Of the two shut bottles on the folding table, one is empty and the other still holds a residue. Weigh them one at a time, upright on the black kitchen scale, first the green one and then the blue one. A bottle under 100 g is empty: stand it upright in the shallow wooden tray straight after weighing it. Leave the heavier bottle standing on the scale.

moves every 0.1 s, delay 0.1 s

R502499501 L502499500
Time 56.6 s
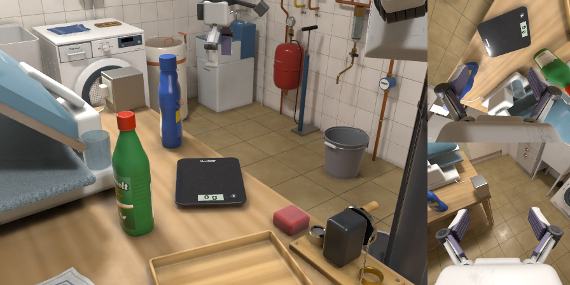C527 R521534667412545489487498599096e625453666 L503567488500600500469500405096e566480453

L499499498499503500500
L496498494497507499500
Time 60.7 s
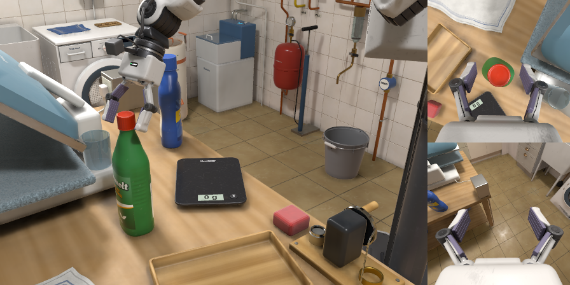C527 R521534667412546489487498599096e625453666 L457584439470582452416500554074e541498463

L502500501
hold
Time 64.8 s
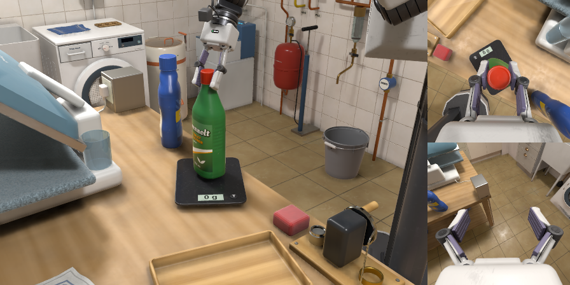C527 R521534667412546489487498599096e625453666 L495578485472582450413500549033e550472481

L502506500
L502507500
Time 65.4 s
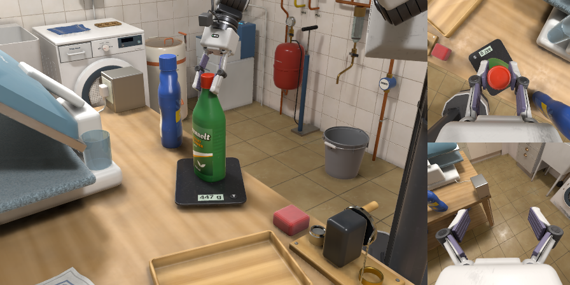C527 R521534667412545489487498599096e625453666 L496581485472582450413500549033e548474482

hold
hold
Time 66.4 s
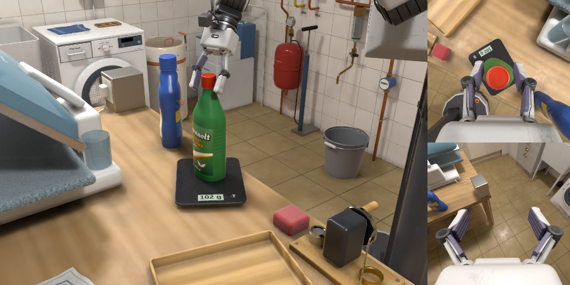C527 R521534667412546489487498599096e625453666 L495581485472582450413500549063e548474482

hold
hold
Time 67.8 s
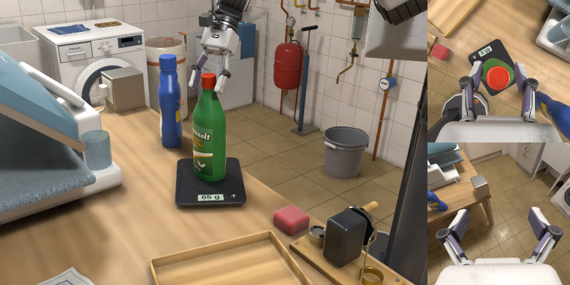C527 R521534667412546489487498599096e625453666 L495581485472582450413500549043e548474482

L501499500
hold
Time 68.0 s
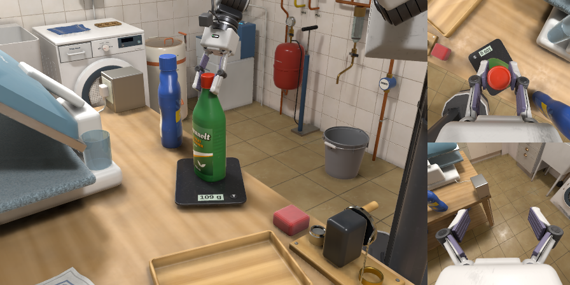C527 R521534667412546489487498599096e625453666 L496581485472582450413500549033e548474482

L501497499500500500494
L501491497500499500500
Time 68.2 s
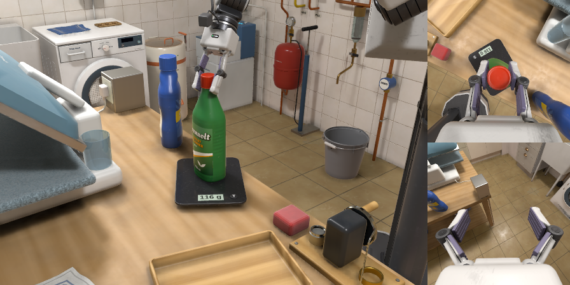C527 R521534667412546489487498599096e625453666 L495581485472582450413500549033e549474481

L501485492500498500500
L501479479500495500500
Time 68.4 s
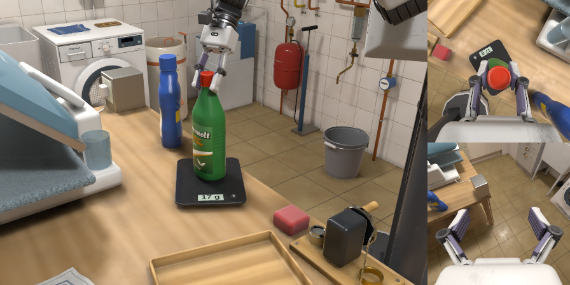C527 R521534667412546489486498599096e625453666 L495579484472582450412500548033e549473481

L501478465499492500500
L501483453499490500500
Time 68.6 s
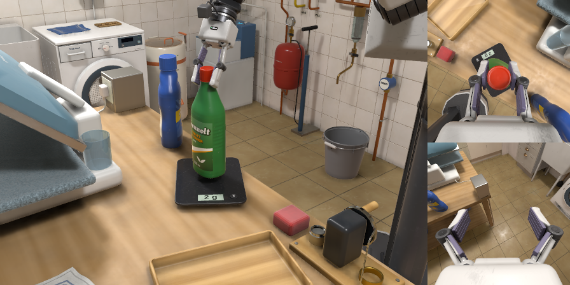C527 R521534667412545489486498599096e625453666 L495574477475583449410500543033e555475470

L500490447499489501500
L499496445499488501500
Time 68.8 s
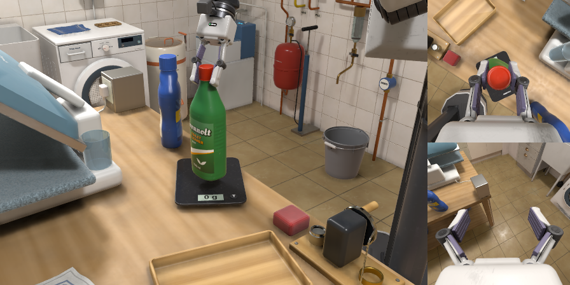C527 R521534667412545488486498599096e625453666 L495571466479583448407499537033e559481458

L500498445499488500500
L500499446498488500500
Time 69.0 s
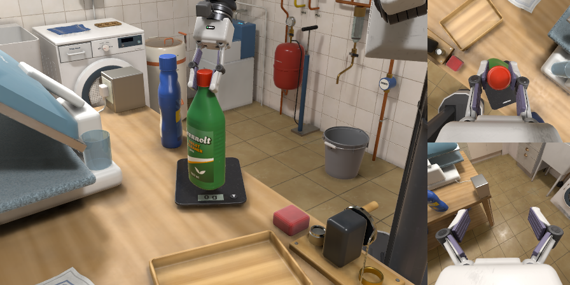C527 R521534667412545489486498599096e625453666 L495571457482583447405499531033e561485452

L500498447498488500500
L501498447498488500500
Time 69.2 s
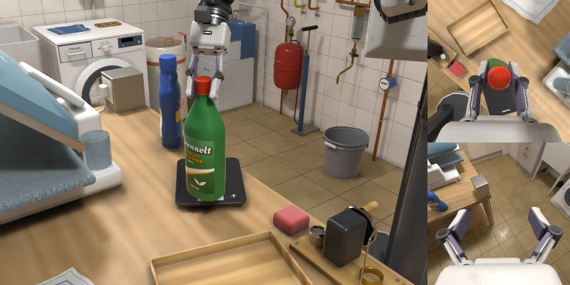C527 R521534667412546489486498599096e625453666 L494572446487583445403500523033e565493443

L501498446498488500500
L500498445498488500500
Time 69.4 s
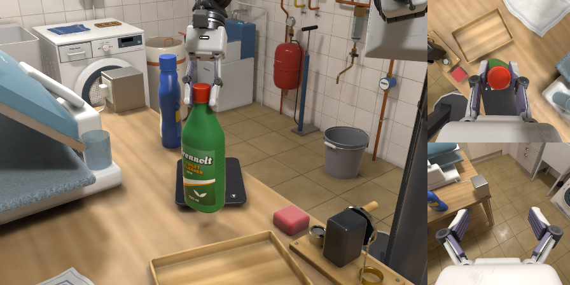C527 R521534667412545489486498599096e625454667 L494571433493583444401500512033e568504435

L500498446499488500500
L500498446499488501500
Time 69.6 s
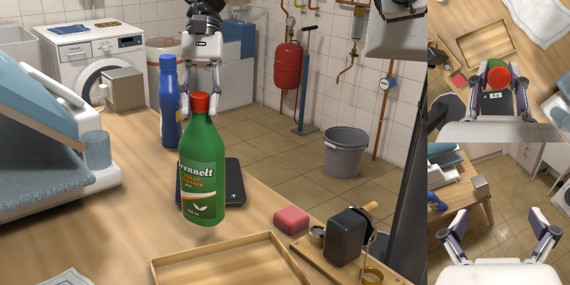C527 R521534667412545489486498599096e625454666 L494571424497583444400500506033e569507434

L501498446498489501500
L501500447498489500500
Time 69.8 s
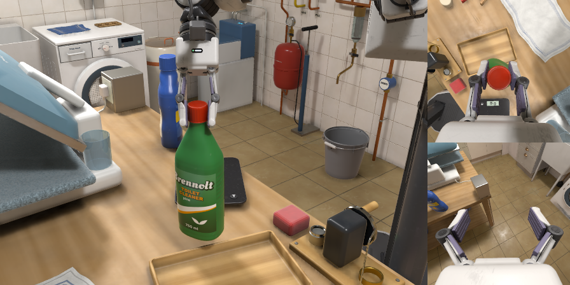C527 R521534667412546489486498599096e625454666 L493572413501583444400500497033e570510432

L501502451498489500500
L500503460498491501500
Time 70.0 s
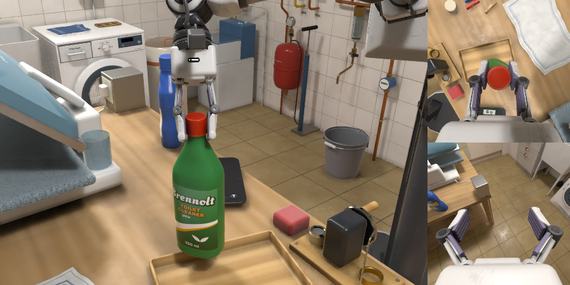C527 R521534667412545489486498599096e625454667 L493573402507583444401501489033e568511433

L500505469498493501500
L500505480499496501500
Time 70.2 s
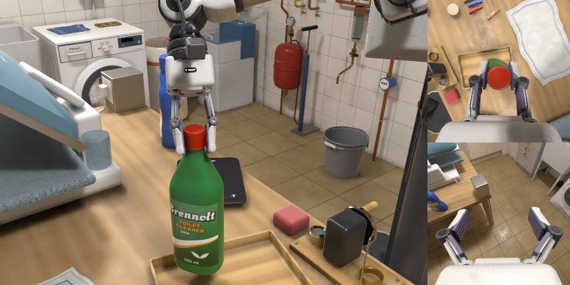C527 R521534667412546489486498599096e625454667 L493574394510583444401500483033e565511435

L501504489499497501500
L502501496
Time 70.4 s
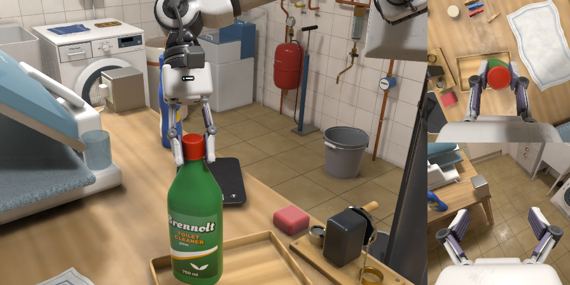C527 R521534667412546489487498599096e625454667 L493576390511583445402500481033e563511436

L502498499
hold
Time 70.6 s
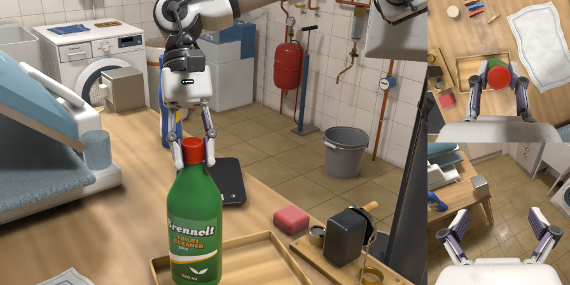C527 R521534667412546489487498599096e625454667 L493576389511582444402500480033e562511437

L502498501
hold
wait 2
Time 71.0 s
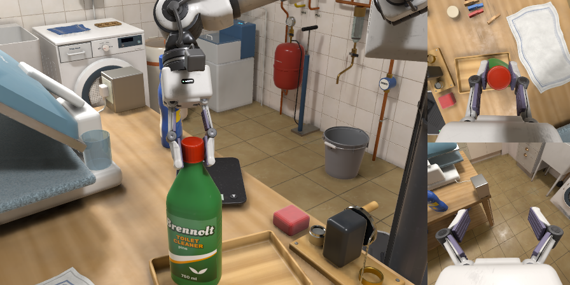C527 R521534667412546489487498599096e625454666 L493576389511582444402499480033e562511437

L504498502
hold
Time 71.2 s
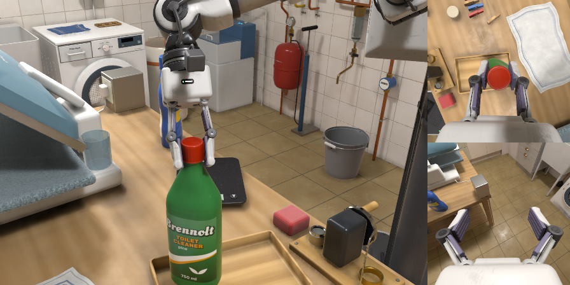C527 R521534667412546489487498599096e625454666 L493576389511582444402499480033e562511437

hold
hold
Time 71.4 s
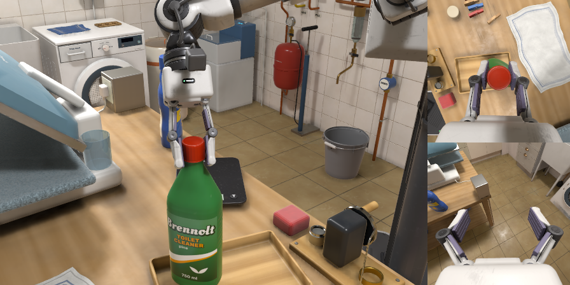C527 R521534667412546489486498599096e625454666 L493576390511582444402499480033e562511436

hold
L502506501
L502513501
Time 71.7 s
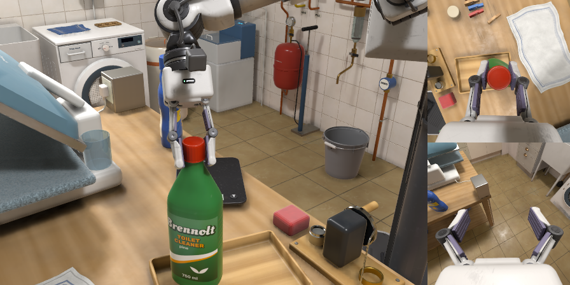C527 R521534667412546489487498599096e625454666 L493576390511582444402499480033e562511436

L502516500
L502515500
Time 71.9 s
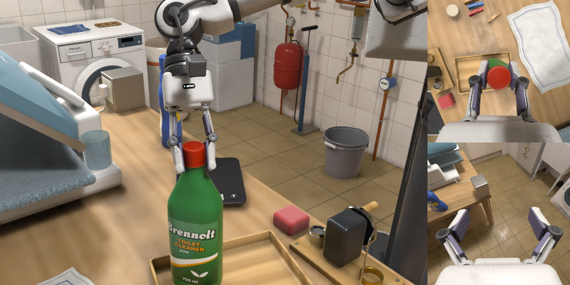C527 R521534667412546489487498599096e625454666 L493580390511582444402500480033e561513437

L502511501
L503507502
